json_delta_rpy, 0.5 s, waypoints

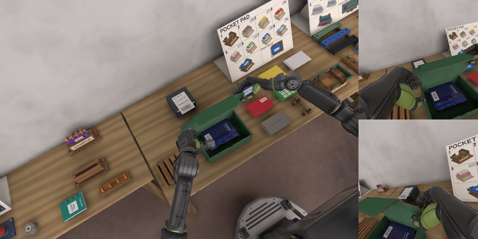R 614 -84 167, 0 86 -50, 100 3 5, 25, tips 15 27 125, 21 67 125, 4 67 125, -13 67 121, -27 69 109. L 526 190 200, 10 -47 -87, -99 -2 -10, 25, tips 15 -27 124, 21 -66 125, 3 -67 125, -12 -67 121, -27 -69 109. Base. Camera 187 324 1070, 46 -12 -88, -49 -86 -15

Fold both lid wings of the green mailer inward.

{"right": {"position": {"x": -0.2, "y": -4.5, "z": 0.0}, "rotation": {"roll": 0.2, "pitch": 0.0, "yaw": 0.0}, "grip": 0.27, "thumb": {"thumb_x": 0.2, "thumb_y": -0.2, "thumb_z": -0.8}, "index": {"index_x": -0.9, "index_y": -0.2, "index_z": 0.0}, "middle": {"middle_x": -0.1, "middle_y": 0.7, "middle_z": -0.7}, "ring": {"ring_x": 0.0, "ring_y": 0.2, "ring_z": 0.1}, "little": {"little_x": 0.1, "little_y": 0.1, "little_z": 0.0}}, "left": {"position": {"x": 73.0, "y": 59.7, "z": -20.0}, "rotation": {"roll": -27.6, "pitch": 3.7, "yaw": -2.2}, "thumb": {"thumb_x": -0.1, "thumb_y": 0.0, "thumb_z": 0.0}, "index": {"index_x": 0.0, "index_y": -0.2, "index_z": 0.0}, "little": {"little_x": 0.3, "little_y": 0.8, "little_z": -0.2}}, "base": {"forward": 0.0, "left": -0.8, "turn_left": 0.0}}
